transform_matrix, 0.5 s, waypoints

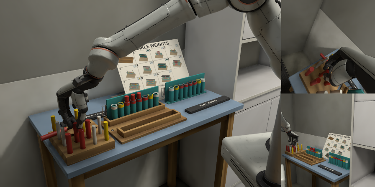R 309 673 907, 0 0 -100, 65 76 0, 7, tips 21 52 176, 34 80 178, 9 80 178, -14 57 87, -29 57 78. Base. Camera -548 593 1357, 91 -16 -38, -18 -98 -1
matrix: -0.759 0.652 0.002 0.309 0.652 0.759 -0.002 0.673 -0.002 0.000 -1.000 0.907; gripper: 0.007; thumb: 0.021 0.052 0.176; index: 0.034 0.080 0.178; middle: 0.009 0.080 0.178; ring: -0.014 0.057 0.087; little: -0.029 0.057 0.078
base: 0.000 0.000 0.000

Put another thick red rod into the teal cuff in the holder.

matrix: -0.759 0.651 0.002 0.319 0.651 0.759 0.001 0.660 -0.001 0.002 -1.000 0.997; gripper: 0.000; thumb: 0.022 0.065 0.172; index: 0.032 0.072 0.175; middle: 0.008 0.074 0.175; ring: -0.015 0.058 0.081; little: -0.030 0.058 0.074
